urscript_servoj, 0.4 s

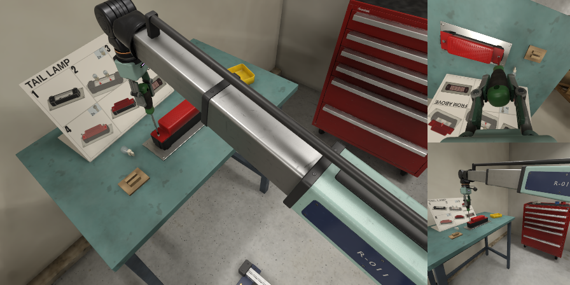R joints 3 101 182 182 0 -101 -22, 858 -44 223, 0 0 -100, -33 95 0, 32. Torso joints 667. Base. Camera 298 238 733, 46 -43 -78, -74 -67 -7
servoj([0.0543, 1.7580, 0.182, 0.182, -0.0011, -1.7578, -0.3873])
rq_move(169)
set_torso([0.667])
set_base([0.000, 0.000, 0.0000])

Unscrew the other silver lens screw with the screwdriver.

servoj([0.0543, 1.7578, 0.182, 0.182, -0.0012, -1.7589, 0.6195])
rq_move(206)
set_base([0.000, 0.000, 0.0001])
